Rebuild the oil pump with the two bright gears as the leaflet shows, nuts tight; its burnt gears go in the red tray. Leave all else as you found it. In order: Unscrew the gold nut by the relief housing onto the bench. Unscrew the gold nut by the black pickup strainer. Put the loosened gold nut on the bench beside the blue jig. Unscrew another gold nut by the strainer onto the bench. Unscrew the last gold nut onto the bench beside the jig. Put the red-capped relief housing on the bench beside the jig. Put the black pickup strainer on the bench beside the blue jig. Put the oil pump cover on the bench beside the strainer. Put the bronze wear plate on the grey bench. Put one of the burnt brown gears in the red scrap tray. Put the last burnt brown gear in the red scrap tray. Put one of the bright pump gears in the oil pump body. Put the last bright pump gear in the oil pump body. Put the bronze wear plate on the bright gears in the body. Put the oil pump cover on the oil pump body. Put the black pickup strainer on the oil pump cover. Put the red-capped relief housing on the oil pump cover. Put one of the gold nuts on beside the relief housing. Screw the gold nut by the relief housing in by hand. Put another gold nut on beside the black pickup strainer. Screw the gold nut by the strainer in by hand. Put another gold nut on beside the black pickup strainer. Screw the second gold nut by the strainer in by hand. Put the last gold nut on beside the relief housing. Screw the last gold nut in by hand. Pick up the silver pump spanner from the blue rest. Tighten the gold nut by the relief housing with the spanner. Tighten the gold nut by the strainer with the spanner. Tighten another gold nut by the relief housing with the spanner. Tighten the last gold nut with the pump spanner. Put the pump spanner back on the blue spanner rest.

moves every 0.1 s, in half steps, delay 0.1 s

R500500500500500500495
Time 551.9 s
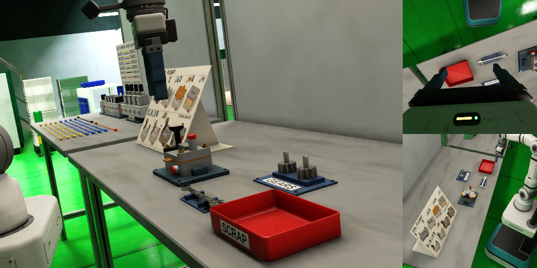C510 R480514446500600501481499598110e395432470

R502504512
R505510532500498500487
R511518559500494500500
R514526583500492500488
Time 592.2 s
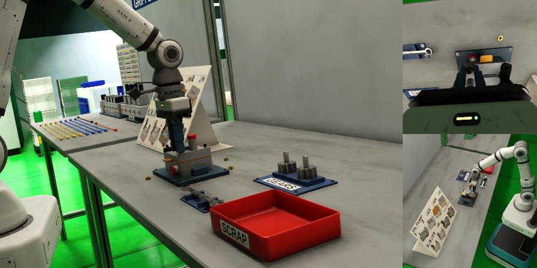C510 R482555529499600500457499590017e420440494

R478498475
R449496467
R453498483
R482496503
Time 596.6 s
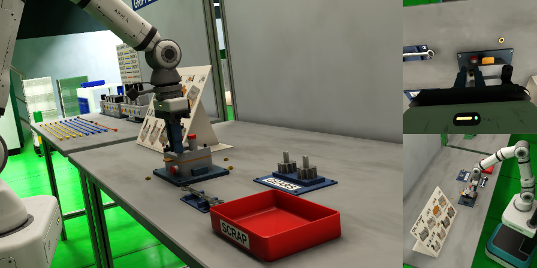C510 R476555525499600501457499590017e414438490

R509500522
R532502509
R534500496
R522500496
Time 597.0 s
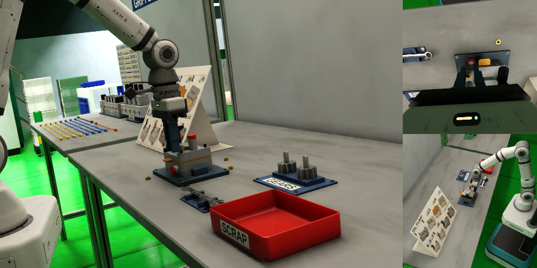C510 R478555527499600500457499590017e417439492

R489500483
R471498479
R474498497
R483498520
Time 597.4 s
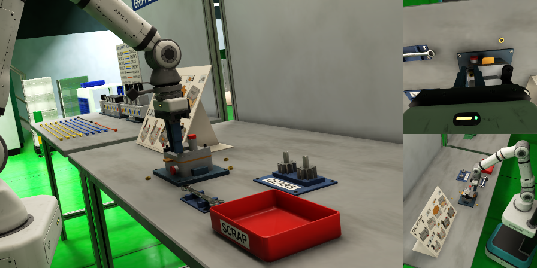C510 R476555525499600501457499590017e414438490

R509500522
R530502510
R534500500
R526498505501500498482
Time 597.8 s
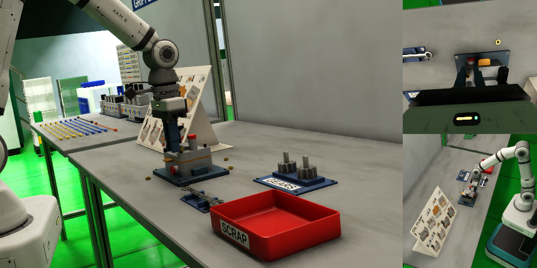C510 R478555527499600500457499590017e417439492

R506498500
hold
hold
R501500502500498500500
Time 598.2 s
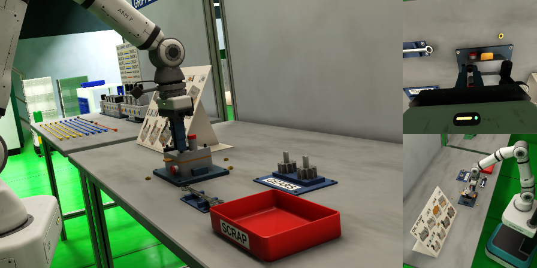C510 R480555528499600500457499590012e417439492

R500498500500484500500
R500496500500470500500
R500494500500464500500
R500494500500466500500
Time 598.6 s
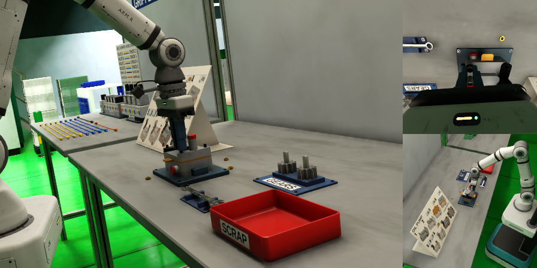C510 R480554528499600500444499583012e417439492

R500496500500478500500
hold
R500500500
hold
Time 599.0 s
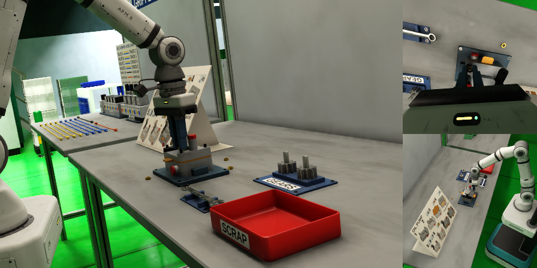C510 R480553528499600500434499575012e417439492

R498498499
R488490493500506500500
R474482489500514500500
R457490482500522500500
R449508476500528500500
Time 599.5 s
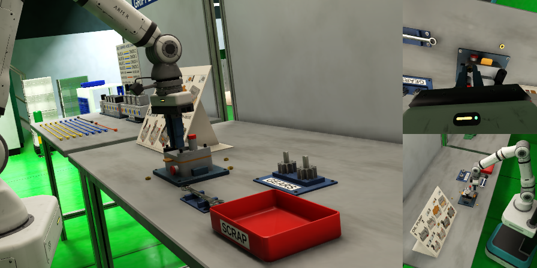C510 R476551526499600500439499579012e411437489

R453530476500526500500
R461546482500520500500
R474564489501514502500
R485574492500508500500
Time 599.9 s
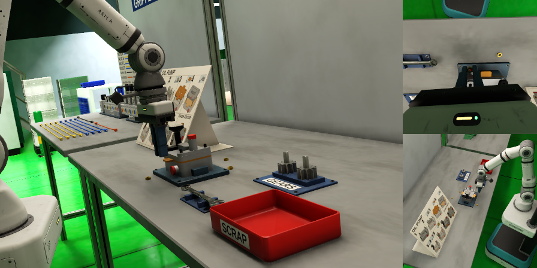C510 R467559521500600500453499588012e411436489

R494570495500504500500
R498558499
R498536501
R500518500
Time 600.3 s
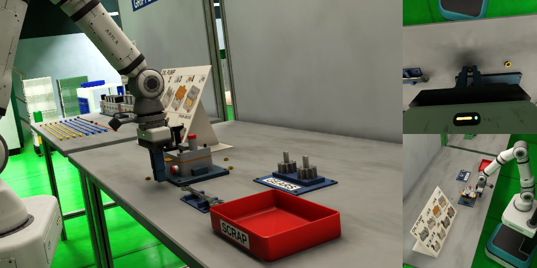C510 R466573521499600500456499590012e419440494

hold
R500502500500500500510
R500500500500500500509
hold
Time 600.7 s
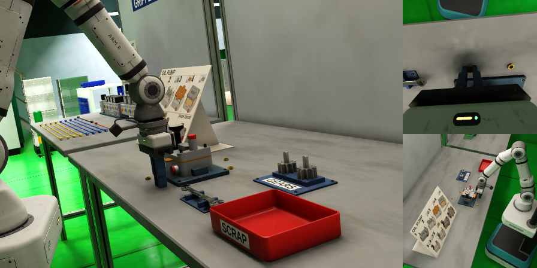C510 R466574521499600501456499590013e419440494

hold
hold
R500500500
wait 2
R500478500
R500454500
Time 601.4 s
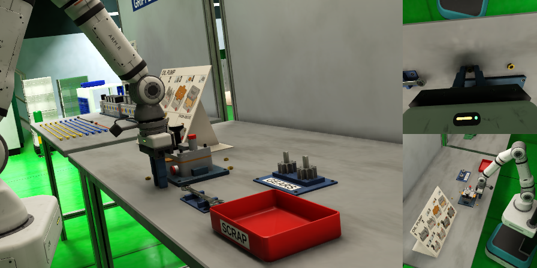C510 R466574521499600501456499590021e418440493

R500426500500498500500
R502410501500494500500
R509410503500484500500
R516424506500470500503
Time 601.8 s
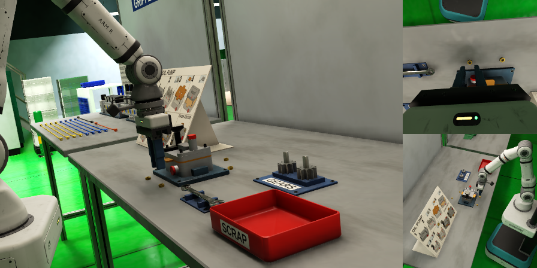C510 R466557521500600501453499588021e407435487

R524444512498452501500
R532458516498438501505
R537472518500424500500
R541482519500414500500
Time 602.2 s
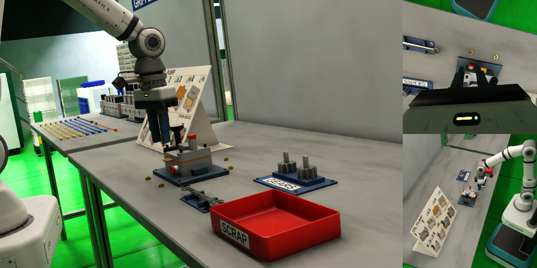C510 R472546524499600500423499564026e407435486

R544486520500410500500
R544486520500410500505
R543486518500410500500
R541488519499414498500
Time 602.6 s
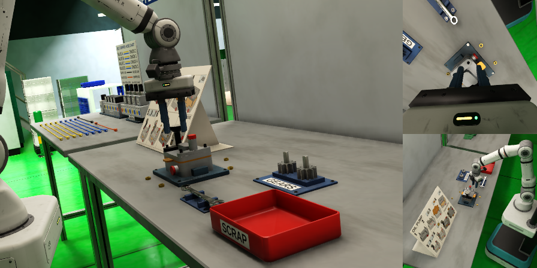C510 R481542528499600500400499503031e413437490

R534500517500430500500
R522510512502452499500
R512512505502474499500
hold
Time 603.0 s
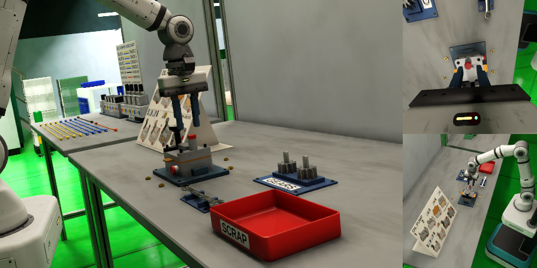C510 R487543531499600501409499459031e417439492

R500500500500498500500
R500500500
hold
hold
R500514500
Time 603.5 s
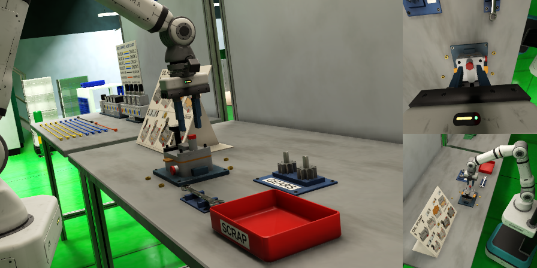C510 R488543531499600501410499457031e418439492

R500528500
R498534501
R498528501
R500520500
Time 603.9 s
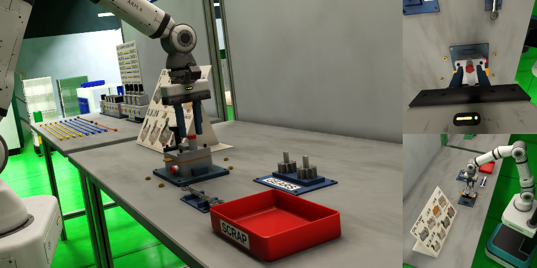C510 R487549531499600501410499457031e420440494

R500512500
R500506500
hold
hold
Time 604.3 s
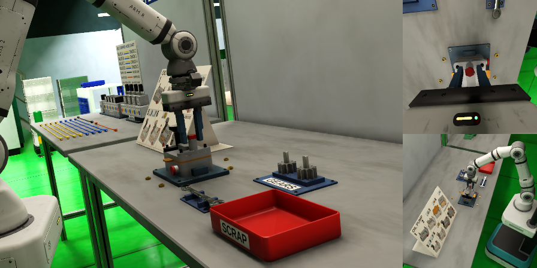C510 R487551531499600501410500457031e421441494

R500498500499500498468
hold
hold
hold
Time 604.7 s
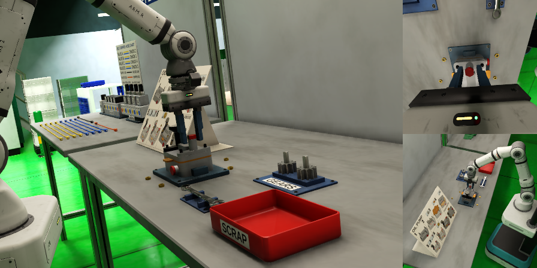C510 R487551531500600500410500457027e421441494

hold
hold
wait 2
R500492500
R500480500
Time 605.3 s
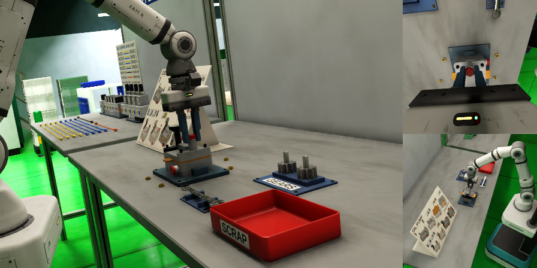C510 R487551531500600500410500457020e420441494

R499462498
R501452496
R506466486
R512494476
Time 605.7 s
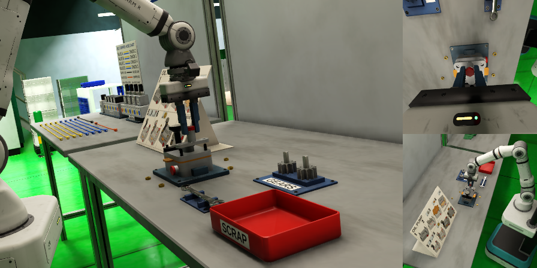C510 R488543531500600501410500457020e417439492

R518534463
R522566454
R523582451
R520580454
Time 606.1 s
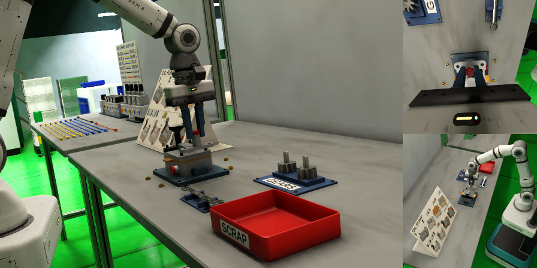C510 R492552523500600501410500457020e424442491

R516566462
R510552472
R506534486
R502518493
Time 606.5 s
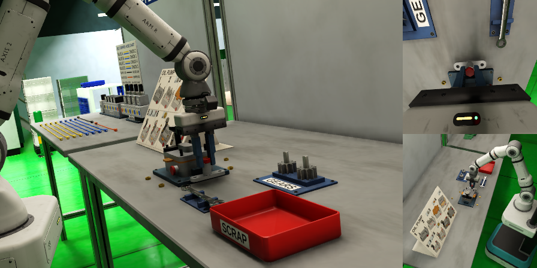C510 R495566515500600501410500457020e432445491

R499506498
R500502500500500500510
R500502500500500500509
hold
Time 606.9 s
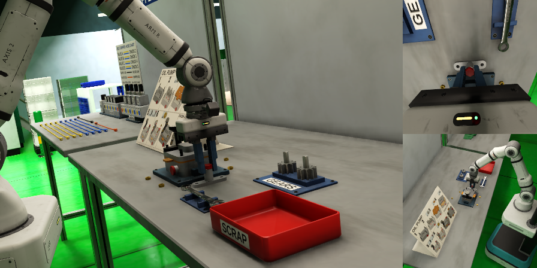C510 R495567515500600501410500457028e432446491

hold
hold
hold
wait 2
R499482502
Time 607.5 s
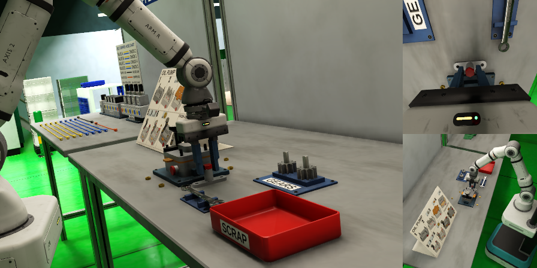C510 R495567515500600500410500457029e432446491

R497464509500500500505
R486450529
R477444549500500500510
R470444567
